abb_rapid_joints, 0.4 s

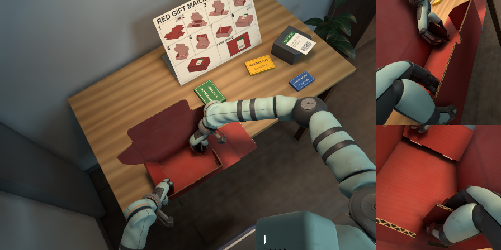R joints 80 37 -83 71 123 -57 -7, 527 -41 794, -28 -5 -96, 39 91 -16, 0, tips 14 34 103, 17 43 102, 3 44 102. L joints 28 45 -25 120 78 -85 34, 436 148 830, -8 -9 -99, -75 66 0, 30, tips 16 -21 103, 17 -60 104, 4 -67 105. Torso joints 216. Base. Camera 179 91 1811, 42 -13 -90, -51 -85 -12
T_ROB_R: MoveAbsJ [79.8,36.7,-83.1,71.2,122.6,-56.6,-6.6], vmax, fine, tool0;
T_ROB_R: g_MoveTo 0.0;
T_ROB_R: Set_thumb [13.9,34.0,102.8];
T_ROB_R: Set_index [17.3,43.0,102.3];
T_ROB_R: Set_middle [3.1,43.7,101.8];
T_ROB_L: MoveAbsJ [28.1,45.0,-25.1,120.0,77.9,-84.5,34.1], vmax, fine, tool0;
T_ROB_L: g_MoveTo 29.7;
T_ROB_L: Set_thumb [16.1,-21.4,103.2];
T_ROB_L: Set_index [17.3,-60.1,104.3];
T_ROB_L: Set_middle [3.7,-67.2,104.8];
Set_torso [216.0];
Set_base [0.0,0.0,0.0];

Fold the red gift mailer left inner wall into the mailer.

T_ROB_R: MoveAbsJ [78.9,35.9,-83.4,70.0,122.4,-56.6,-7.4], vmax, fine, tool0;
T_ROB_R: Set_thumb [17.8,64.4,84.4];
T_ROB_R: Set_index [16.3,27.0,93.7];
T_ROB_R: Set_middle [3.9,36.3,98.8];
T_ROB_L: MoveAbsJ [30.1,45.6,-23.2,110.6,94.7,-81.2,-4.9], vmax, fine, tool0;
T_ROB_L: g_MoveTo 49.0;
T_ROB_L: Set_thumb [11.2,-7.5,104.2];
T_ROB_L: Set_index [17.3,-68.3,105.1];
T_ROB_L: Set_middle [3.8,-68.6,105.0];
Set_base [0.0,-0.1,0.0];
